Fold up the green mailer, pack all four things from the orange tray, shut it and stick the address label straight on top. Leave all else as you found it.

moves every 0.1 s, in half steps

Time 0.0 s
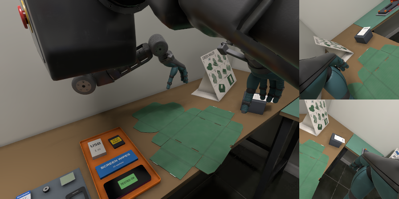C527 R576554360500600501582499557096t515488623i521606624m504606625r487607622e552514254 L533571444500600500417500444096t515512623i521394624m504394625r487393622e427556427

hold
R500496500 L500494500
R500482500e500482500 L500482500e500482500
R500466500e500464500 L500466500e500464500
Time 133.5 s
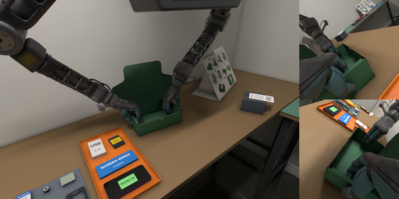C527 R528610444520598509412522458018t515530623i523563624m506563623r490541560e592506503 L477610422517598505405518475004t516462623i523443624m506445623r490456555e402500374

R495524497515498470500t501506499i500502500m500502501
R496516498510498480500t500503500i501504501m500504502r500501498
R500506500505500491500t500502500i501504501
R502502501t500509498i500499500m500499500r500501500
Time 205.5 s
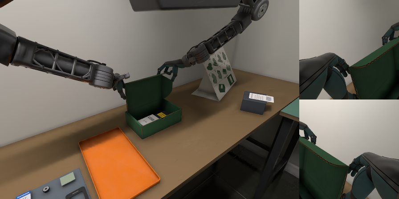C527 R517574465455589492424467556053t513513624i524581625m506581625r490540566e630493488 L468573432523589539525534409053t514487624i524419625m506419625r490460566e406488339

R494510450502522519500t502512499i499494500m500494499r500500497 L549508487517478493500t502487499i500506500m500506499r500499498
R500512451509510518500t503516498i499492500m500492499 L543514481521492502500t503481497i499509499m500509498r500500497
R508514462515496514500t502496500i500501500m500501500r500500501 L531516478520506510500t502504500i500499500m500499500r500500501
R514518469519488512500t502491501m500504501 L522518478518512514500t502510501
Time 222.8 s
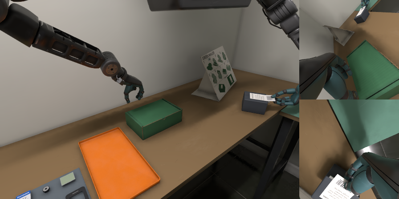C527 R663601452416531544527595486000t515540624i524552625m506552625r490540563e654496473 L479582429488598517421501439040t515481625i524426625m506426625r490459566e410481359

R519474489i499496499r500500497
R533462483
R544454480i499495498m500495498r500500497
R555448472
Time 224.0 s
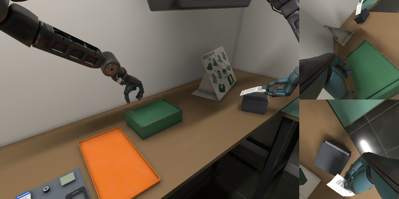C527 R640582441421533552528594481000t515540624i524552625m507551625r490542556e659481481 L479582429488598517421501439040t515481625i524426625m506426625r490459566e410481359

R388492486498510499500
R388496486498508499500
R386496485500508500500
R386498487500510500500
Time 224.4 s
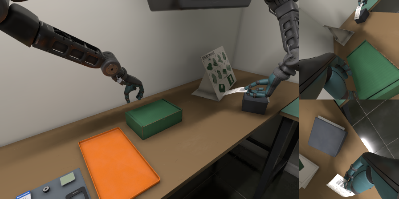C527 R614581439426534558527594479000t515540624i524552625m507551625r490543556e657484481 L479582429488598517421501439040t515481625i524426625m506426625r490459566e410481359

R386498485498510499500
R386500487498508499500
R386500487498508499500
R386502485498510499500e467566477
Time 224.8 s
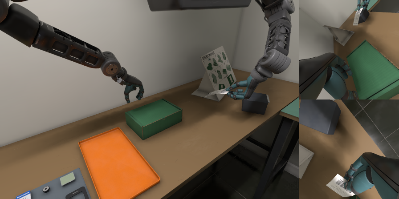C527 R590581436430536562526593476000t515540624i524552625m507551625r490543556e654494477 L479582429488598517421501439040t515481625i524426625m506426625r490459566e410481359

R386502485498510499500e460572473
R386504487498508499500e454572468
R386504487498510499500e449572463
R386504487499510497500
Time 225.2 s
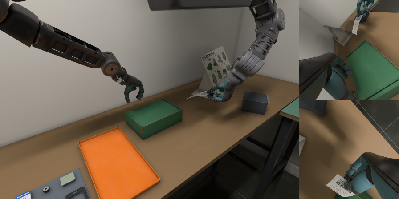C527 R566581434435537567525593473000t515540624i524552625m507551625r490543556e644509470 L479582429488598517421501439040t515481625i524426625m506426625r490459566e410481359

R386506485499510497500
R388506486498508499500
R388506486498508499500
R386506487498510499500
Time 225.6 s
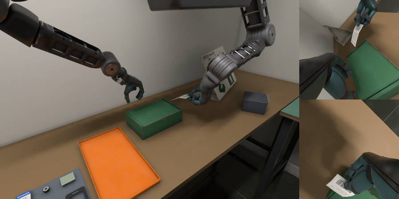C527 R543583431440538571525592471000t515540624i524552625m507551625r490543556e630523460 L479582429488598517421501439040t515481625i524426625m506426625r490459566e410481359

R384506486496510498500
R386506487496508498500
R386508490498508499500
R386508490498510499500
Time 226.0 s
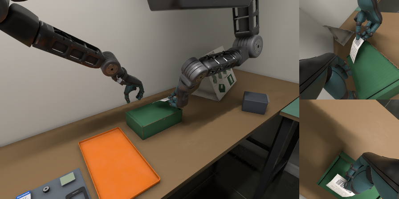C527 R519584429446540574523592468000t515540624i524552625m507551625r490543556e611532450 L479582429488598517421501439040t515481625i524426625m506426625r490459566e410481359

R411506491498508499500t499510496
R456502494
hold
hold
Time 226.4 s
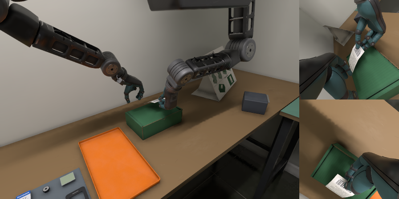C527 R510585428448541575523591466000t515540624i524552625m507551625r490543556e601534445 L479582429488598517421501439040t515481625i524426625m506426625r490459566e410481359

R500500500
hold
hold
R500500500
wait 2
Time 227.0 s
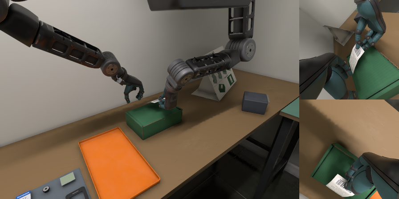C527 R510585428448541575523591466000t515540624i524552625m507551625r490543556e601534445 L479582429488598517421501439040t515481625i524426625m506426625r490459566e410481359

R503502499498498499500 L535502524
R505506498497498496500 L567508550
R508516502 L587516562
R504524500 L581528557
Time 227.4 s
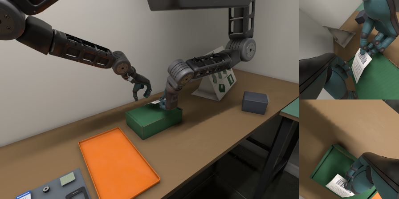C527 R511586427448542574525591466000t515540624i524552625m507551625r490543556e601534445 L490583437488598517421501439040t515481625i524426625m506426625r490459566e412492368

R499528497 L568550543
R500530500 L553566533500498500500
R500530500 L529558517e530546529
R500528500 L512540504
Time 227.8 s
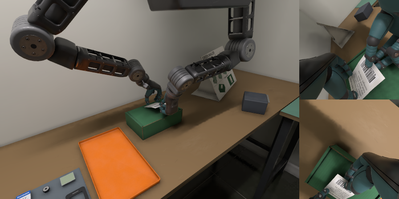C527 R511592427448542574525591466000t515540624i524552625m507551625r490543556e601534445 L501595444488598517422501438040t515481625i524426625m506426625r490459566e420506377

R498518499 L498528499
Rt500507498i499497499m499496498 L499524497
Rt500502499i500499499m500499499 L500514500
Rt500499500i500501500m500501500
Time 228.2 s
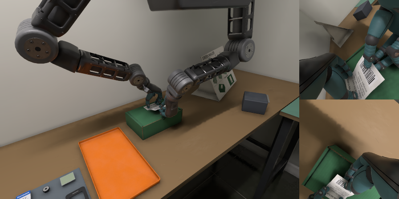C527 R511595427448542574525591466000t515540624i523552625m506552625r490543556e600534445 L502598444488598517422501438040t515482625i523428625m506426625r490459566e421507378

Rt500497500i500503500m500503500 Lt500498500
Rt500498500 Li501497501
Rt500499500 Lt501498499
Rt500499500i500503500m500503500 Lt501497499
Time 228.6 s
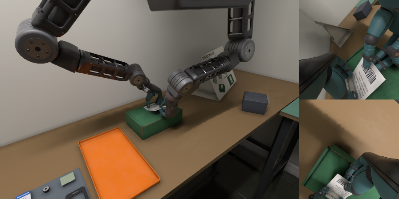C527 R511595427448542574525591465002t515538624i524555625m506554625r490543556e600534445 L502598444488598517422501438040t515482625i523428625m506426625r490459566e421507378

Ri500502500m500503500
Rm501503500 Li501496501
Li501495501
Rt500497500i500504500m501507500r500499502
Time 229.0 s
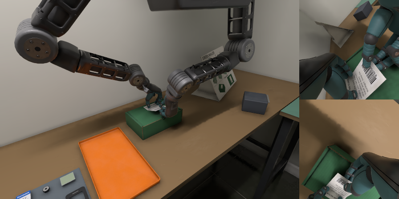C527 R511595427448543574525590465005t515537624i524557625m507557625r490543556e600534445 L502598444489598518421502438037t515479624i523428625m506426625r490459566e421507378

Rt500496500m500508500r500499505 Lt500500501i501494501
R502502501m500508500r500497506
Rt500498500m499508500r500498506 Lt500501501
R507504495t500497500i500502500m499510500r500499505 Li501494501
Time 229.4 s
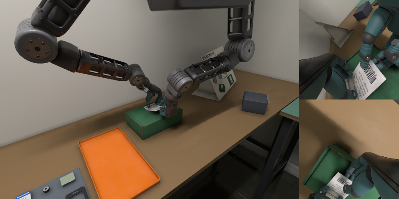C527 R511594427448543574525590465012t515533624i524561625m507559624r490540562e600534445 L501598444489598517422502438037t515479624i524427625m506426625r490459566e421507378

R519504476m499510501 Lt500502500
R535506453t500496500i500503500m499513502 Lt500503500i501493501
R553506430m500512503r500500501 L499512497
R560508425m500511503
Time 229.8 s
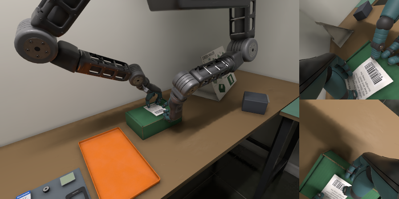C527 R517595419448543574525590465022t515529624i524564625m505569625r490540565e603534441 L501598444489598517421502438038t515479624i524427625m506426625r490459566e421507378

R542524452m501499501 Lt500503501i501492502
R519548489m501494500e495500502 Lt500503501
R500558518m501493499
R491552527 Li502491501
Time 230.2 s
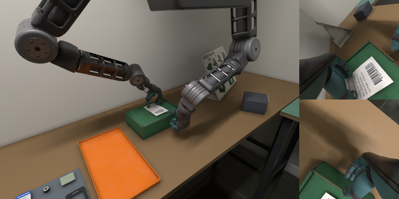C527 R522602414448542574525591466022t515529624i524564625m506568626r490540566e603533440 L502598444489598518421502438038t515480625i523428626m506426625r490459566e421507378

R495532520 Lt500503500i502490501
hold
Rt501504500 Li502490501
Rt501506500 Li503490501
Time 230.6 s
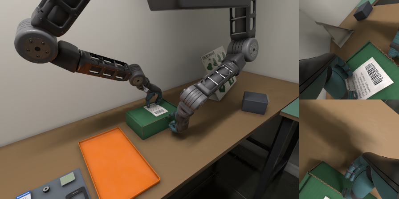C527 R521607416448542574524591466025t514524624i524564625m507565625r490540566e602534440 L501598444489598518422502438040t514481625i523427626m506426625r490459566e421507378

Rt501507500 L500512496t501502500
Rt501508499 L505510489i503490501
Rt502508499 L514510478t501501500
R498504508t502509499 L523510463i503491501
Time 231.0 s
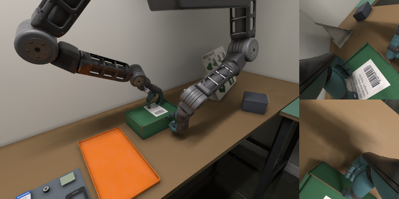C527 R521607416447542574524591466025t514525625i524564625m507565625r490540566e602534440 L503598443489598518422502438043t515483625i524423626m506426625r490459566e422508376

L531510453t500499500i502495500
R498504508t502510498 L532510449t501498500i502499500
Rt502511498 L532510449i501502500
L531510448i501504500
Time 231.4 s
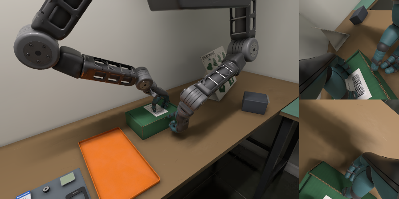C527 R521606416447542574524591466024t514526625i524564625m507565625r490540566e602534440 L510599433489598518422502438044t514481624i524419626m506426625r490459566e425510370

Rt502511497 L530506450t501502500i501502500m500498500
Rt503512497 L519484467t502503500i501502499
R502502505t503510497i500503500m500502500 L504458484t501505500i501500499m500496500e484484496
R523488494496496498500 L488434485t500503500i499500500
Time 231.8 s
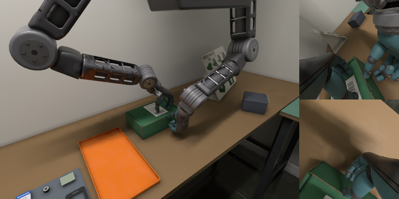C527 R521606416447542574524591466021t516530624i524566625m507566625r490540566e602534440 L513593427488598517422501438048t516484624i525421625m506422625r490459566e426510366

R546470481497494496500t503506497i500505500m500504500 L475428465t499504500i499498500m500495500
R562454471497492496500t499494501 L466440443m500497500
R559448476496492498500t498487502i500505500m500505500 L455458430t500504500i499496500m500496500
R559446490496492498500 L448472425t500503500
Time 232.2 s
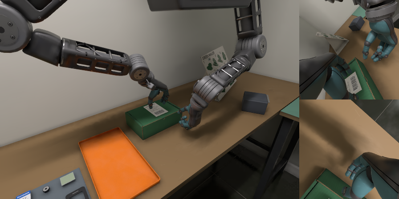C527 R533597411444545570528589465031t516525624i524571625m507571625r490540566e612532443 L505582415488598517422501438056t515488624i524417625m506418625r490459566e419497357

R559444494497492496500t499491501i500504500m500505500 L449480423t500504500i500496500m500496500
R558444496497492496500i500503500 L449484420
R556442499497492496500t500494500i500505500m500505500 L446488421t500505500i500496500m500495500
R556442504499492497500 L446492421m500497500
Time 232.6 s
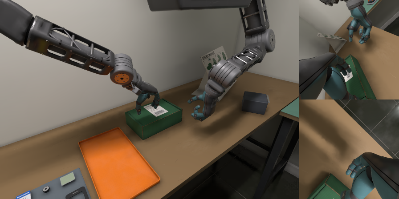C527 R544586411441548565532588464042t515518625i524575625m507576625r490540566e623527447 L495579400488598517422501438063t515492624i524414625m507414625r490459566e416478345

R555442506498494499500t500495500i500504500m500504500 L450494426
R554440509498494499500i500503500m500503500 L469498451500502500500
R549444509499494497500
R532464507499496497500 L500502500
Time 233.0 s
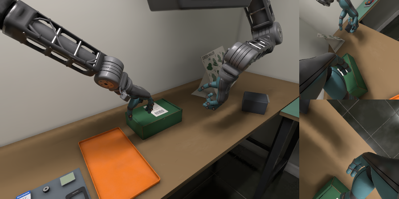C527 R556573412439550561535587465051t515514625i524580625m507580625r490540566e633522453 L489578390489598517421502438067t515495624i524412625m507412625r490459566e414467342

R513488502500498500500
hold
hold
hold
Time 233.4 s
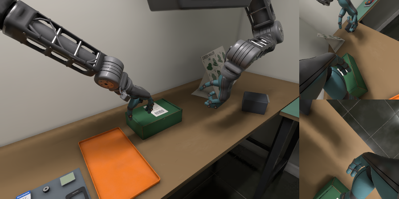C527 R557573412438550561535587465051t515514625i524580625m507580625r490540566e635521454 L488578390488598517421502438067t515495624i524412625m507412625r490459566e414467342

hold
hold
hold
hold
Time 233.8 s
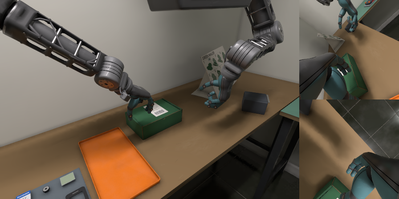C527 R556573412438550561535587465051t515514625i524580625m507580625r490540566e635521454 L488578390488598517421502438067t515495624i524412625m507412625r490459566e414467342

hold
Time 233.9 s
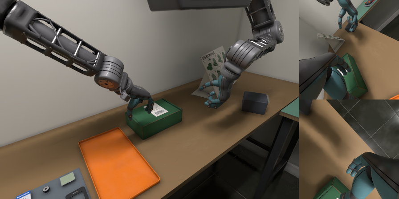C527 R556573412438550561535587465051t515514625i524580625m507580625r490540566e635521454 L488578390488598517421502438067t515495624i524412625m507412625r490459566e414467342

hold
hold
hold
hold
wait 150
done
